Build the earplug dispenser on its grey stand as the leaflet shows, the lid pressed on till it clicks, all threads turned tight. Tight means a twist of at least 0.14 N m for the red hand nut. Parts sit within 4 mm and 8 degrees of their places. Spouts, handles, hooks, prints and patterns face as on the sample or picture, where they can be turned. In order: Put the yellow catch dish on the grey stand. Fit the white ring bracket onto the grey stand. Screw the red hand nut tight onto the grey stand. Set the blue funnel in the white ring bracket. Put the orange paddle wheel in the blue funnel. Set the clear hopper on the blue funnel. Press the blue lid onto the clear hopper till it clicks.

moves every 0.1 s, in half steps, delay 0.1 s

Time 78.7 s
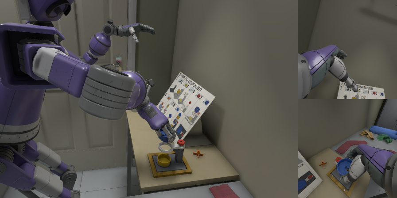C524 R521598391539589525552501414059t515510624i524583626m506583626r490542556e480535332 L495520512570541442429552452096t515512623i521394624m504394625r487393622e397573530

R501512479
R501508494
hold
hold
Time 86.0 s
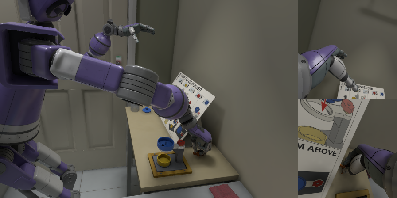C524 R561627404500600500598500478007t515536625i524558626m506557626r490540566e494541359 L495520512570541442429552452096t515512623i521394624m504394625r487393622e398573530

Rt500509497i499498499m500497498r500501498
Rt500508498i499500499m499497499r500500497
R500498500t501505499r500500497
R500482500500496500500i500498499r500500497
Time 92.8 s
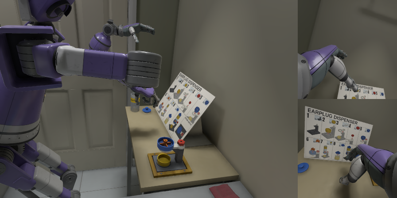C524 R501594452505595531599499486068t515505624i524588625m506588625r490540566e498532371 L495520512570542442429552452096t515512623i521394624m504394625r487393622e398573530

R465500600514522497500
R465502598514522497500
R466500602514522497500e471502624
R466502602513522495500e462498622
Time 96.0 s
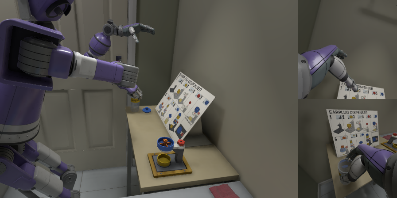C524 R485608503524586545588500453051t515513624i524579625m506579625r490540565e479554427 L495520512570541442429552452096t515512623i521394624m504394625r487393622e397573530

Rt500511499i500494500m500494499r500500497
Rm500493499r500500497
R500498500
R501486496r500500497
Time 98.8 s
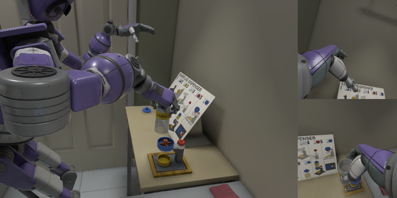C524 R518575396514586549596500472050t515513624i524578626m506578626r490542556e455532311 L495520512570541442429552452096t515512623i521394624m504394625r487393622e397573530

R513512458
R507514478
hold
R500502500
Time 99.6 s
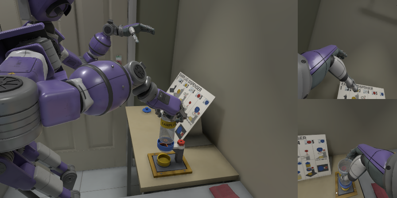C524 R522576387515586549596499472050t515513624i524578626m506578626r490542556e447535308 L495520512570541442429552452096t515512623i521394624m504394625r487393622e397573530

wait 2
R500502500
R498506500498500502500
R498508500
R498510500
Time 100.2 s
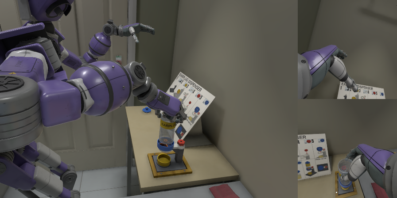C524 R521577387514586548596500473050t515513624i524578626m506578626r490542556e447535308 L495520512570541442429552452096t515512623i521394624m504394625r487393622e397573530

R500510498
R500510500
R500510500t502511499r500501500
R500510500
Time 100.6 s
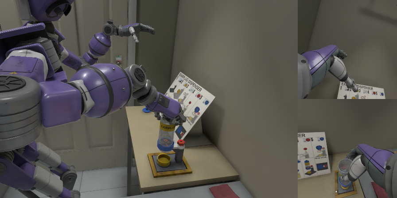C524 R521580387514587548596500473050t515513624i524578626m506578626r490543556e447535308 L495520512570541442429552452096t515512623i521394624m504394625r487393622e397573530

R500510500
R500512500
R500512500
R502510500
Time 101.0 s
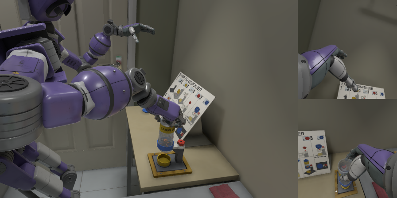C524 R521582387513587548596500473050t516513625i524578626m506578626r490543556e447535308 L495520512570541442429552452096t515512623i521394624m504394625r487393622e397573530

R502506502
R500504500
hold
Rt499511498i500496499
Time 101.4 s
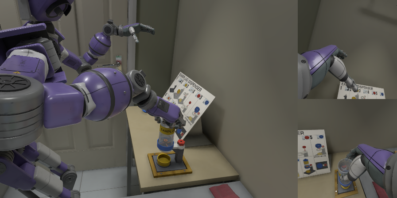C524 R522583387514586548596500473050t516513625i524578626m506578626r490543556e448535308 L495520512570541442429552452096t515512623i521394624m504394625r487393622e397573530

hold
hold
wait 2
Rt500508500i499497500m500496499
R500500502t500502500i500499500m500499500
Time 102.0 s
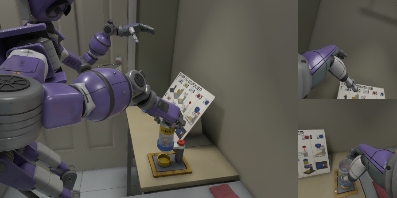C524 R521583387514587548596500472050t515513624i524578625m506578625r490543556e448535308 L495520512570541442429552452096t515512623i521394624m504394625r487393622e397573530

Rt500499500i500501500m500501500
R500500500500498500500t500499500i500502500m500502500
Rt500499500i500502500m500502500
Rt500498500i500503500m500503500
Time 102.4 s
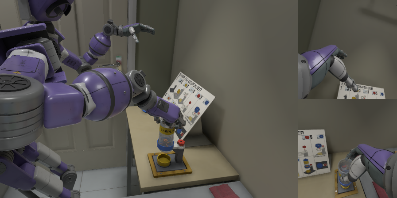C524 R521583387513587548596500473054t515511624i524579625m506580625r490543556e448535308 L495520512570541442429552452096t515512623i521394624m504394625r487393622e397573530

Rt500495500i500507500m500507500r500499502
Rt500495500i500507500m500507500r500499505
Rr500499505
R500498500r500499505
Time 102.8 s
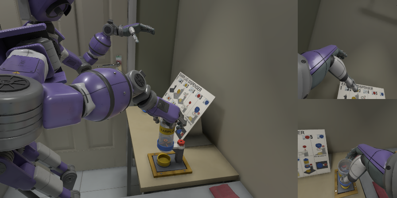C524 R521583387513587548596500473064t515507624i524586625m506586626r490542558e448535308 L495520512570541442429552452096t515512623i521394624m504394625r487393622e397573530

R500486500r500499505
R500470502r500499504
R499456513498496500500r500499503
R497446531494490501500t500502500i500498500m500499500
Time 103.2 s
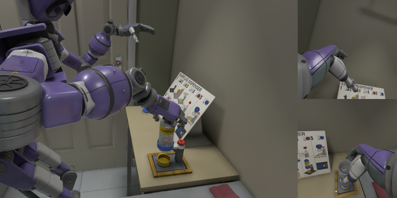C524 R521581387513587548596500473067t515506624i524587625m506588625r490541564e447535308 L495520512570541442429552452096t515512623i521394624m504394625r487393622e397573530

R493468561490484502500t500508500i500493500m500493500
R488502591486480503500t500513500i500488500m500488500
R485528606486478503500t500512500i500488500m500488500
R485536612486478501500t500511500i499489500m500488500
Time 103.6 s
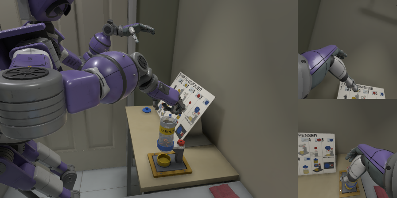C524 R520575398507590544599500483053t515513624i524580625m506581626r490540566e458531313 L495520512570541442429552452096t515512623i521394624m504394625r487393622e397573530

R484538610486478501500t500504500i499495500m500494500e601472584
R484536608486478501500t500502500i500496500m500496500
R486536608485478499500t500502500
R484538608487478499500i500498500m500497499
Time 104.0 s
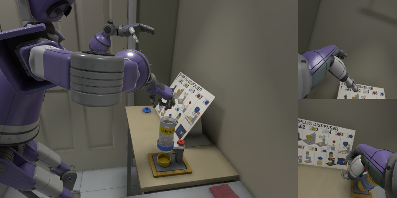C524 R516582421500594534600500499034t515522624i523570625m506570626r490540566e479526331 L495520512570542442429552452096t515512623i521394624m504394625r487393622e398573530

R483540606487478499500t500499500i500499500m500499500
R482540609485478497500t500501500i500501500m500501500
R484538608487480497500i500501500m500501500
R482538609487478497500t500502500e532504620
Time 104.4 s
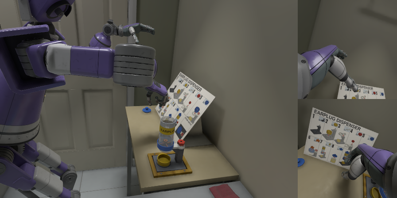C524 R513591443496597524599500515032t515522624i524569625m506569625r490540566e493525355 L495520512570542442429552452096t515512623i521394624m504394625r487393622e398573530

R482538609487478497500e520506623
R483538606487478495500e509510621
R483538606488478494500
R483538606488478494500
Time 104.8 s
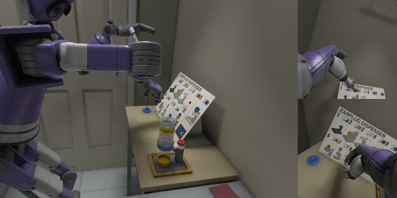C524 R509599466495599513595500531031t515524624i524570625m506569625r490540566e498527381 L495520512570542442430552452096t515512623i521394624m504394625r487393622e397573530

R482540609488478494500
R481544607488478494500
R483548596490482494500
R488548581495488495500
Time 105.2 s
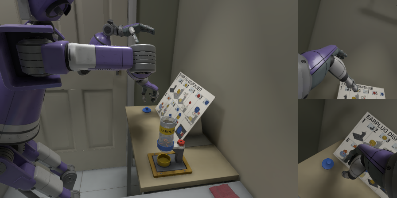C524 R505608489497600503589501545031t515524624i524570625m506569625r490540566e495533405 L495520512570542442429552452096t515512623i521394624m504394625r487393622e397573530

R493548559497494497500
R496544536
R499530515
R501514504
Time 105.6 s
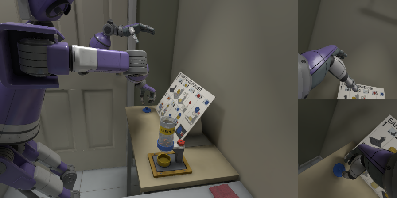C524 R503618502500600499586501550031t515524624i524570625m506569625r490540566e488540419 L495520512570542442429552452096t515512623i521394624m504394625r487393622e397573530

R502506500
hold
hold
hold
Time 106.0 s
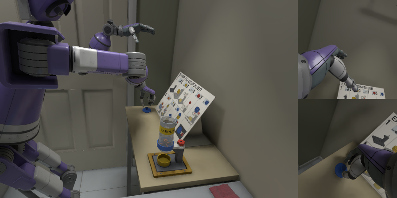C524 R503620502500600500586500550031t515524624i524570625m506569625r490540566e487542420 L495520512570541442429552452096t515512623i521394624m504394625r487393622e397573530

hold
R502512500
R502524500
R500532500
R500530500t500502500i500497500m500498500
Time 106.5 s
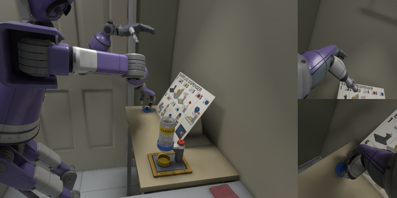C524 R503623502500600500586500550031t515524624i524570625m506569625r490540566e487543420 L495520512570541442429552452096t515512623i521394624m504394625r487393622e397573530

R500520500t500508500i500492500m500492500
R500508500t500512500i500488500m500489500
R500504500t500504499i500498499m500499499
Rt500499500i500499500m500499500
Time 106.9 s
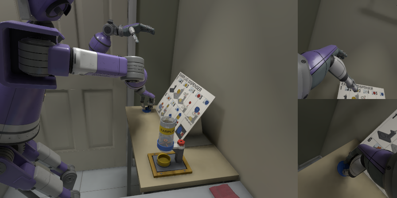C524 R503627502500600500586500550015t515532625i524561626m506561625r490540566e486546421 L495520512570541442429552452096t515512623i521394624m504394625r487393622e397573530

Rt501504499i499497499m500497499
Rt501510498i499493499m500494499r500500497
Rt501508498i499495499m500496499
Rt501509498i499495499m500496499r500500497
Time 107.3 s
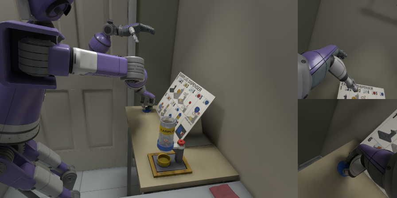C524 R503627502500600500586500550014t515532624i524561625m506561625r490540564e486546421 L495520512570541442429552452096t515512623i521394624m504394625r487393622e397573530

Rt501509497i499495498m500496498r500500497
Rt501510497i499494498m500495498
R500498498r500500497
R501484496500502500500t501511497r500500497
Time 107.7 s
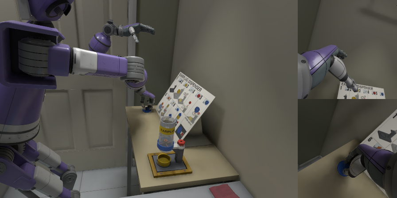C524 R503627502500600500586500550013t515532624i524560625m506560625r490540561e486546421 L495520512570541442429552452096t515512623i521394624m504394625r487393622e397573530

R501466487500506500500
R507448466500512500500i499494498r500501498
R509436441500516500500r500501498
R514434419500518500500t501513496i499493498m499494498
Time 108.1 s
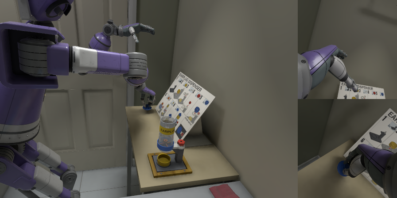C524 R504619497500600500589500545013t515532624i524560625m507560625r490541558e488542418 L495520512570541442429552452096t515512623i521394624m504394625r487393622e397573530

R515436406500520500500t501514496r500501499
R515444402498520500500
R516446398498520500500i499493498r499502499e522452419
R518448397498520500500
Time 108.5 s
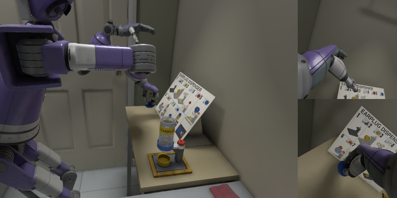C524 R507606478501600501595499532013t515533624i524560625m506560625r490542556e496532402 L495520512570541442429552452096t515512623i521394624m504394625r487393622e397573530

R517448396498522500500
R517448396500522500500
R517448396500520502500
R518448397498520502500
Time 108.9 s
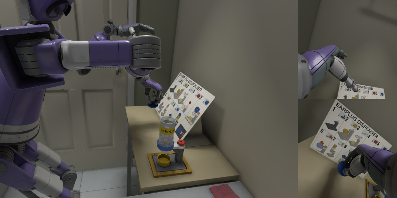C524 R511595456501600501598499518013t515533624i524560625m506560625r489543555e498523383 L495520512570541442429552452096t515512623i521394624m504394625r487393622e398573530

R516450400498520500500
R516450400498520500500
R517448396498522500500e472472404
R518450397498520500500
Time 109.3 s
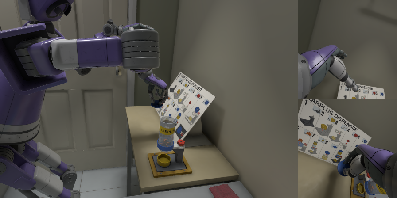C524 R514584435501600501600499503013t515533624i524560625m506560625r489544555e495518363 L495520512570541442429552452096t515512623i521394624m504394625r487393622e397573530

R516450398498520500500
R516450400500520500500
R516450400500520500500
R518454397498520500500
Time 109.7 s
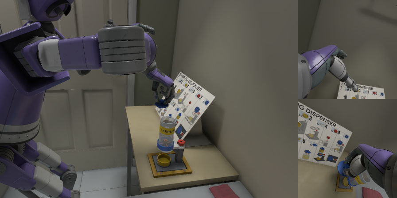C524 R518572411501600501599499487013t515533624i524560625m506560625r489544555e484516339 L495520512570541442429552452096t515512623i521394624m504394625r487393622e397573530

R518460397498520500500
R515478404498516500500
R513500415500510500500
R509522442500506500500
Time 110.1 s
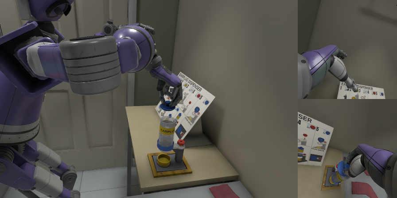C524 R521567391501600501597500476013t515533624i524560625m506560625r489544555e473522324 L495520512570541442429552452096t515512623i521394624m504394625r487393622e397573530

R504534472
R503528493
R502514500
hold
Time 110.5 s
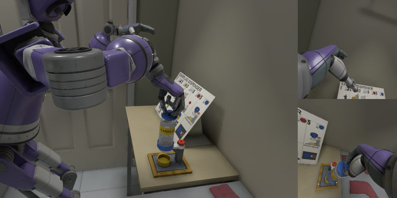C524 R522572387501600501597500475013t515533624i524560625m506560625r489544555e470524322 L495520512570541442429552452096t515512623i521394624m504394625r487393622e397573530

R500502500
hold
hold
hold
R498502500
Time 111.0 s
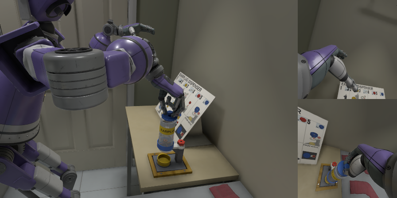C524 R522573387501600501597500475013t515533624i524560625m506560625r489544555e471525322 L495520512570541442429552452096t515512623i521394624m504394625r487393622e397573530

R495504503498500502500
R495506503499500504500
R498508500
R500510500
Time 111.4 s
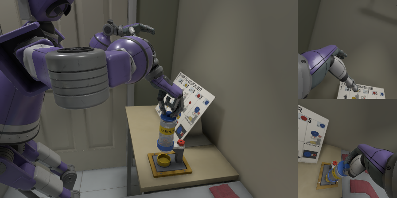C524 R521574388499600500597501475013t515533624i524560625m506560625r489544555e471524322 L495520512570541442429552452096t515512623i521394624m504394625r487393622e397573530

R500510500
R498508500
hold
R500502500
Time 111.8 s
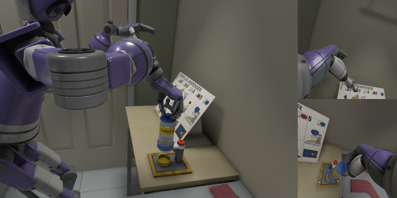C524 R521576388499600500597501475013t515533624i524560625m506560625r489544555e471525322 L495520512570541442429552452096t515512623i521394624m504394625r487393622e397573530

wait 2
R500504500
R500508500
R500512500
R500516500
R500520498
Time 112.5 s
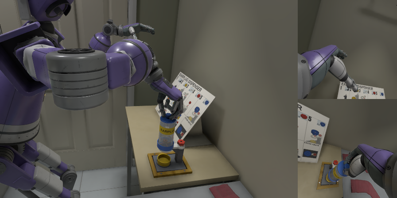C524 R521576388500600500597501475013t515532624i524560625m506560625r489544555e471525322 L495520512570541442430552452096t515512623i521394624m504394625r487393622e397573530

R500524498
R500526498
R500530498
R500532498
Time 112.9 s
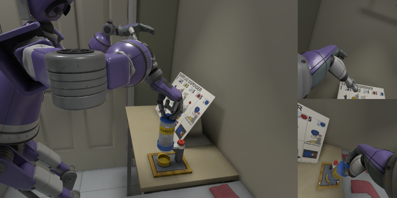C524 R521576388500600501597500475012t514532624i524559625m506560625r489544555e471525322 L495520512570541442430552452096t515512623i521394624m504394625r487393622e397573530

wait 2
R500522498
R500512498
R500504498
R498498498t501511497i499495498m500496498
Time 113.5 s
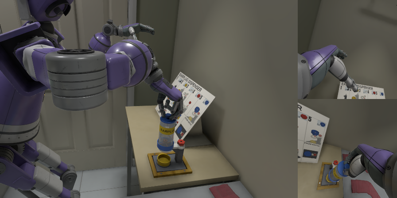C524 R521576388499600501597501475013t514532624i524559625m506559625r489544555e471525322 L495520512570541442429552452096t515512623i521394624m504394625r487393622e398573530

R498496500t500504499i500498499m500498499
R500496500500498500500t500499500i499500500m500500499
Rt500498500i500501500m500501500e500494498
Rt500498500i500502500m500502500
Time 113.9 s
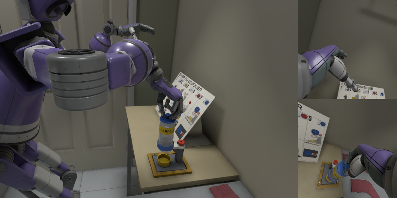C524 R521576388499600500597501475015t514530624i524561625m506561625r489544555e471525322 L495520512570541442429552452096t515512623i521394624m504394625r487393622e397573530

Rt500498500i500502500m500502500
R500498500t500495500i500506500m500506500r500499502
R500488500i500506500m500506500r500499505
R498474500500502500500t501497500i500505500
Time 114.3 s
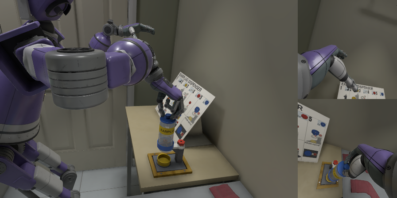C524 R521575388499600500597501475021t514528624i524563625m506564625r489543556e471524322 L495520512570541442429552452096t515512623i521394624m504394625r487393622e397572530

R494456499m500502500r500499505
R487442497r501499505
R472446494r501499504
R461458492m501501500r500499503
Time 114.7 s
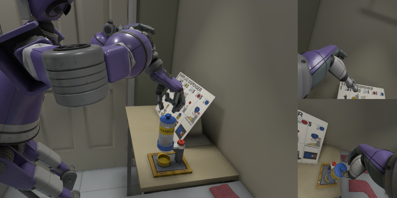C524 R520567387499600501597501475029t515525624i524568625m506568625r490542563e470523322 L495520512570541442429552452096t515512623i521394624m504394625r487393622e397572530

R461474492r500499502
R468482495
R481492498
R494496499
